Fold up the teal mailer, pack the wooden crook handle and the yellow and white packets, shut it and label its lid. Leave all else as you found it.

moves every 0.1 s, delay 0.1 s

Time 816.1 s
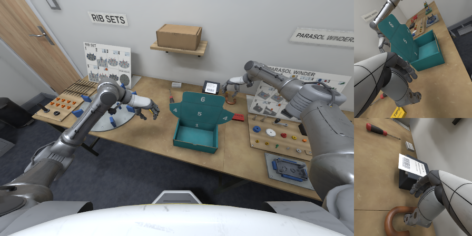C552 R593641416500600500427500568053t513516634i525585635m507585635r488586631e609568316 L462624347510599502402511485034t514475634i525425635m506424635r489424631e383612283 E500552

R500515498500499500500t500501500r500499500
R500518498i500499500m500499500
R499518499t500502500i500498500m500498500r500498500
R500516498t500504500m500499500
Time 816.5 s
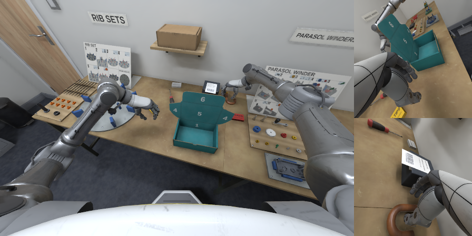C552 R593648416500600500426500568052t513517634i525585635m507585635r488585631e606571317 L462624347510599502402511485034t514475634i525425635m506424635r489424631e383612283 E500552

R499512497t501510499i500495499m500497499
R499506497t500500501i500499500m500499500
Rt500497500
hold
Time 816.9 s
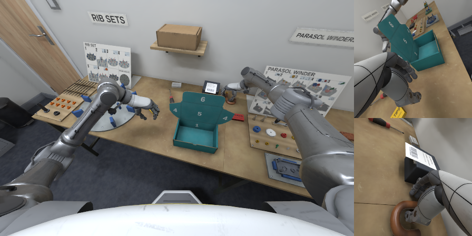C552 R593653416500600500426500568045t514522634i525582635m507583635r489584631e601575319 L462624347510599502402511485034t514475634i525425635m506424635r489424631e383612283 E500552

R499498498t500502500i500499500m500498500r500498500
Rt501505500i500495500m500495500r500495500
Rm500495500r500495500
Rt501504500i500495500m500495500r500495500
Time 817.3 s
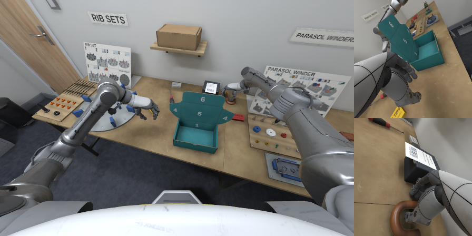C552 R593653416500600500426500568041t514522634i525579635m506580635r489581631e600575319 L462624347510599502402511485034t514475634i525425635m506424635r489424631e383612283 E500552

Rt501504500i500495500m500495500r500495500
Ri500495500m500495500r500495500
Rt501504500i500495500m500495500r500495500
Rt501504500i500495500m500495500r500495500
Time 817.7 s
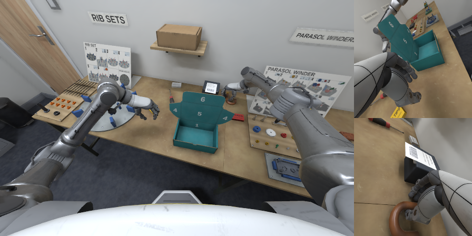C552 R593653416500600500426500568031t515526634i525573635m506573635r489575632e600575319 L462624347510599502402511485034t514475634i525425635m506424635r489424631e383612283 E500552

Rt500501500i500495500m500495500r500494500
Rt500498500i500495500m500495500r500499500
Ri500495500m500495500
Ri500495500m500495500
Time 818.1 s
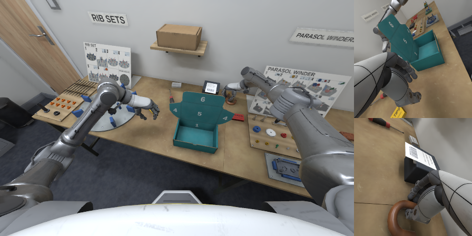C552 R593653416500600500426500568024t515527634i525567635m506567635r489571632e600575319 L462624347510599502402511485034t514475634i525425635m506424635r489424631e383612283 E500552

Ri500495500m500495500
Rt500505499i500498499m500499499r500499500
Rt501513498i499495498m500498499r500498499
Rt502520496i499492497m500496498r500497499
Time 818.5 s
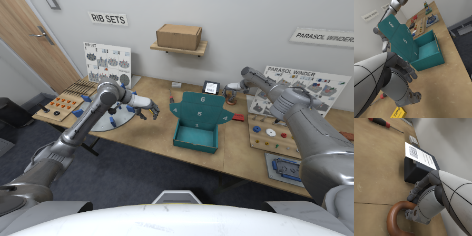C552 R593653416500600500426500568019t515528634i525562635m506564635r489571632e600575319 L462624347510599502402511485034t514475634i525425635m506424635r489424631e383612283 E500552

R499497497t501518495i499491497m500493497r500497499
R499489497t501518495i498489496m499491496
R499479497t501517495e512487498
R500472497t501517495i498489496r500499500
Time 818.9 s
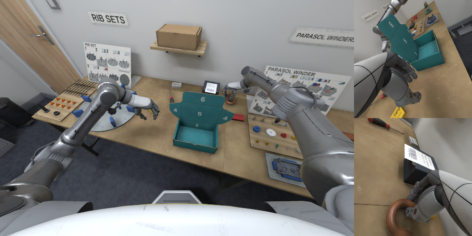C552 R593650416500600500426500568015t515532634i524561635m506564635r489568630e602574318 L462624347511599502402511485034t514475634i525425635m506424635r489424631e383612282 E500552

R500470497t501518495m500492497
R499480498t501518495
Rt500518495r500499500
Rt500518495
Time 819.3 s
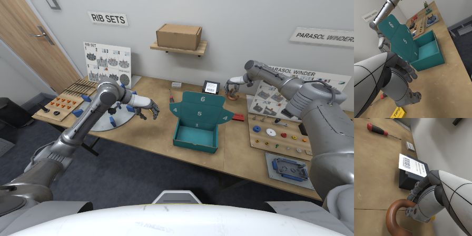C552 R593641416500600500426500568015t515531634i524561635m506563635r489567630e609567317 L462624347510599502402511485034t514475634i525425635m506424635r489424631e383612283 E500552

Rt500518495
R500496498t500518495r500499500
R500488498t500518495
R499479498t500518495
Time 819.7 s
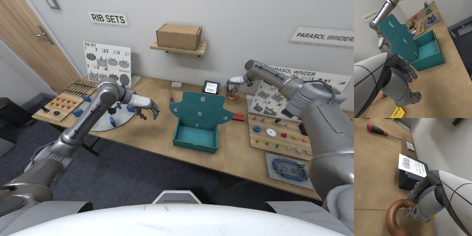C552 R593640416500600500426500568015t515531634i524561635m506563635r489566631e609567316 L462624347510599502402511485034t514475634i525425635m506424635r489424631e383612283 E500552

R499472498t500518494r500499500
R500468498t500518494
R499469498t499518494
R500474498t499518495r500499500e501486502
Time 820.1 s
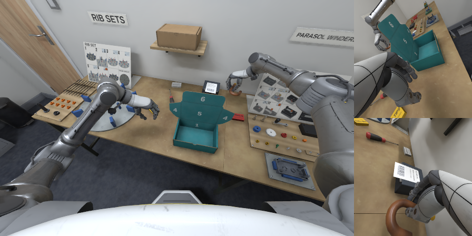C552 R593628416500600500427500568015t515531634i524561635m506563635r489566631e613562315 L462624347510599502402511485034t514475634i525425635m506424635r489424631e383612283 E500552

R499484498t499518495
Rt499518495
R499499499t499519494r500498500
Rt499519494
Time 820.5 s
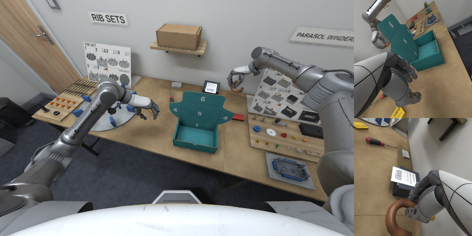C552 R593623416500600500426500568015t515531634i524561635m506563635r489566631e615557314 L462624347510599502402511485034t514475634i525425635m506424635r489424631e383612283 E500552

Rt499519494
Rt499519494r500498499 B499500499
Rt498519494 B492501494
Rt498519494 B478502484
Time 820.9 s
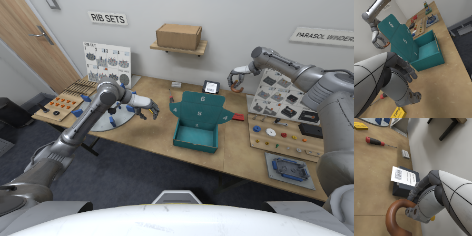C552 R593623416500600500426500568015t515531634i524561635m506563635r489565631e614557315 L462624347510599502402511485034t514475634i525425635m506424635r489424631e383612283 E500552

Rt498519494 B463504474
Rt498518494r500499500 B452506466
Rt498518494 B445507461
Rt498519494 B444507460
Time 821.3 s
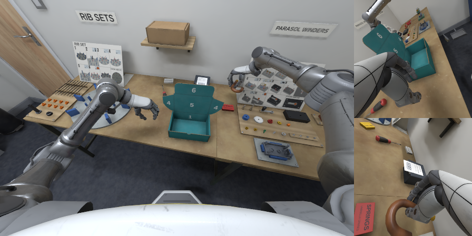C552 R593623415500600500426500568015t515531634i524561635m506563635r489565631e614557318 L462623346510599502402511485034t514475634i525425635m506424635r489424631e381612283 E500552

Rt498519495i499490496r500498499 B450506464
Rt498518495 B460504470
Rt497519494 B473503479
Rt497519494r500499500 B487501490
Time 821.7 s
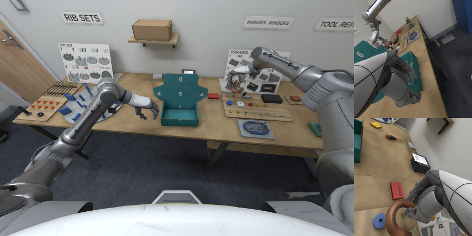C552 R593623417500600500426499568015t515530634i524560635m506562635r489564631e613558319 L462623348510599502402511485034t514475634i525425635m506424635r489424631e382612285 E500552

Rt497519494
Rt497519494m500494497
Rt497519494r500498499
Rt497519494
